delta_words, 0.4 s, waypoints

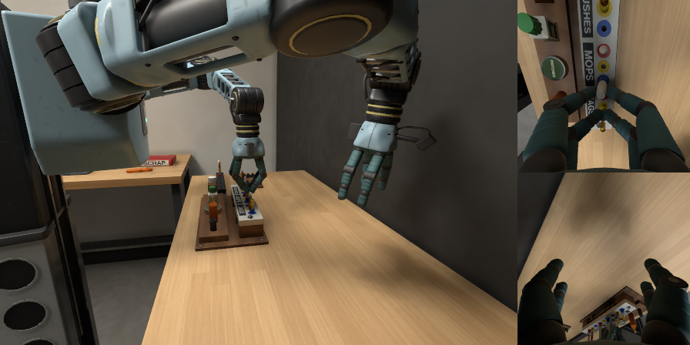R 211 158 486, -11 99 9, -64 0 -76, 110, tips 19 -63 131, 19 63 131, -19 63 131, -19 -63 131. L -28 203 653, 0 100 0, 98 0 18, 10, tips 19 10 131, 19 -16 131, -19 -8 131, -19 7 131. Base. Camera 309, 0 25 97, 100 1 0

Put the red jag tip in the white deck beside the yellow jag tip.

R close 1t500501500i500500500m500500500r500499500 L left 3 up 26 away 12 open 18t500511500i500494499m500487500r500513500
